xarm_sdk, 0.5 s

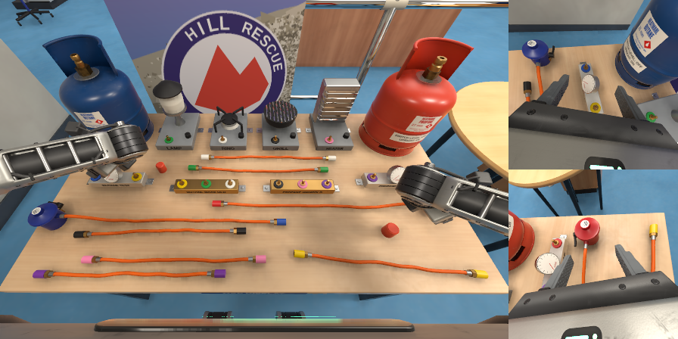R 351 -448 847, 17 -69 -70, -97 -25 0, 78. L 462 402 878, 29 71 -65, 92 -38 -1, 86. Base. Head 0 54. Camera 113 0 1324, 58 0 -81, 0 -100 0
right.set_servo_cartesian([351.4, -448.1, 846.9, 179.8, -45.2, -75.5])
right.set_gripper_position(599)
left.set_servo_cartesian([462.5, 401.7, 878.4, -179.5, -49.8, 67.0])
left.set_gripper_position(661)
base.move(0.0, 0.0, 0.0)
head.move(0.0, 54.4)

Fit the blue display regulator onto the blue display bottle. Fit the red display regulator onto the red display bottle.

right.set_servo_cartesian([375.9, -494.7, 858.4, 179.9, -47.8, -86.2])
right.set_gripper_position(723)
left.set_servo_cartesian([383.1, 509.1, 868.4, -179.9, -52.9, 98.1])
left.set_gripper_position(708)
base.move(0.1, -0.1, 0.0)
